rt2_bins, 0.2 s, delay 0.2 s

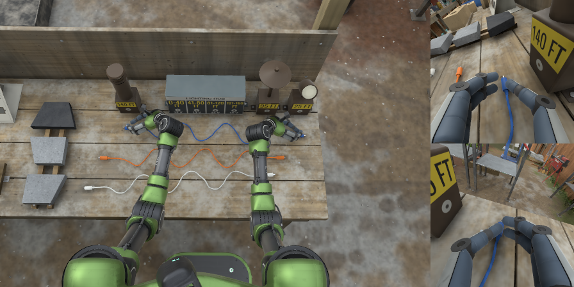R 673 -388 43, -1 -87 -50, -93 -18 33, 0, tips 0 -8 142, 12 9 144, -12 9 144. L 700 301 48, 3 86 -50, 92 -22 -33, 12, tips 0 14 145, 12 -15 146, -12 -15 146. Base. Camera 64 -35 1485, 36 -1 -93, 0 -100 1

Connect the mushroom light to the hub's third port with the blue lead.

0 128 127 123 128 128 127 226 128 128 128 128 128 128 128 128 128 128 128 120 128 128 128 226 128 128 128 128 128 128 128 128 128 128 128 128
